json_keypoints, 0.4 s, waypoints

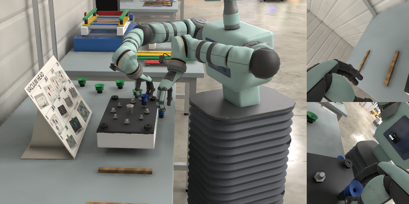R 447 29 150, 0 0 -100, -96 -29 0, 21, tips 13 22 104, 20 57 105, 6 56 105. L 472 291 218, 0 0 -100, -77 -64 0, 38, tips 13 -14 105, 20 -65 106, 5 -65 105. Base. Camera 1005 1497 750, -35 -86 -37, -93 38 0
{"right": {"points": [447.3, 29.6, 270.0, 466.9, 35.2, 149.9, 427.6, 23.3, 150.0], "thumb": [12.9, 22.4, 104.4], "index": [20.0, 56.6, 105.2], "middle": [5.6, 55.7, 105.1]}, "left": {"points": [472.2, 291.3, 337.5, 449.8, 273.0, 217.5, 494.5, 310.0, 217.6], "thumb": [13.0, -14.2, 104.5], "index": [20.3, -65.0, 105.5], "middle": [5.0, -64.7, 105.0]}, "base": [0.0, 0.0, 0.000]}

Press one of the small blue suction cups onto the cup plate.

{"right": {"points": [447.4, 29.4, 267.1, 458.9, 32.5, 147.0, 435.8, 25.5, 147.1], "thumb": [17.0, 55.9, 89.3], "index": [18.1, 41.0, 100.7], "middle": [4.5, 40.2, 98.6]}, "left": {"points": [472.4, 291.1, 337.6, 450.0, 272.9, 217.5, 494.5, 309.9, 217.6], "index": [20.2, -64.9, 105.5], "middle": [5.2, -65.4, 104.9]}, "base": [0.0, -0.1, 0.000]}
